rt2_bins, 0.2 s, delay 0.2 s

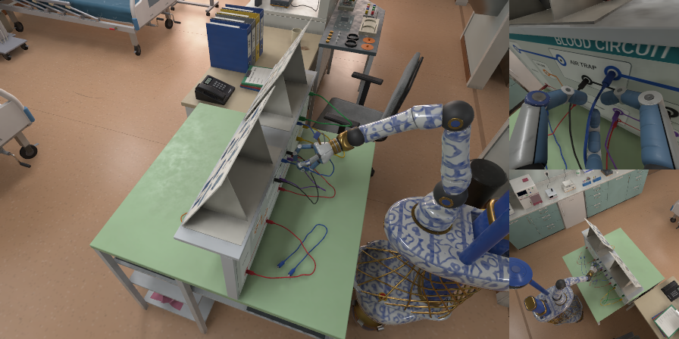R 640 81 268, 78 51 -37, 24 -78 -59, 22, tips 0 -19 132, 16 10 133, -16 10 132. Base. Camera 518 918 1185, 22 -62 -75, -94 -33 0

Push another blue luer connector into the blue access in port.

0 123 128 128 128 128 128 215 128 128 128 128 128 128 128 127 128 128 128 128
